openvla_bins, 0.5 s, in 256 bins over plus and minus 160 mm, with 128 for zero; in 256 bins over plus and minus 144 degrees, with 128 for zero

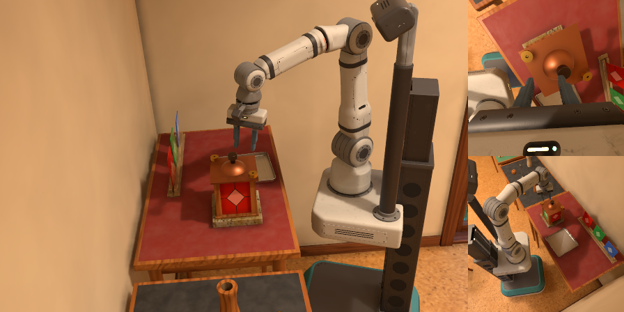R 33 -34 1496, -5 84 54, -96 -20 22, 42. Base. Camera 997, -6 -86 -51

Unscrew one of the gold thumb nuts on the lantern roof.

144 144 110 127 146 134 96 128 128 128
